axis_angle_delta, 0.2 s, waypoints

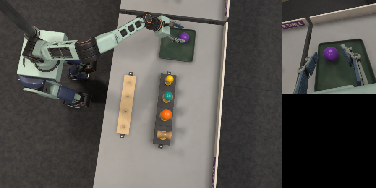R 750 245 96, 74 13 -66, 17 -98 0, 74. Base. Camera 609 -371 1499, -3 17 -98, 99 13 0

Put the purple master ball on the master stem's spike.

position: 0.7 0.1 -2.1; rotation: -0.06 0.95 -0.30 0.1
base: 0.0 0.0 0.0
